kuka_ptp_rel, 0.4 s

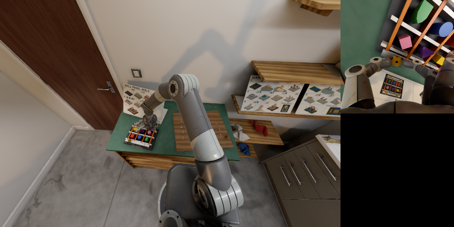R joints -22 57 22 93 -39 39 -56, 512 382 921, -1 6 -100, -26 96 6, 21, tips 0 -25 157, 30 125 156, 0 20 159, -30 126 155. Torso joints 930. Base. Camera 14 163 1792, 60 6 -79, 9 -100 0

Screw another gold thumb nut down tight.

PTP_REL {A1 -9.01, A2 -2.62, A3 -11.14, A4 1.62, A5 13.28, A6 -5.15, A7 40.07}
GRIP(6.1)
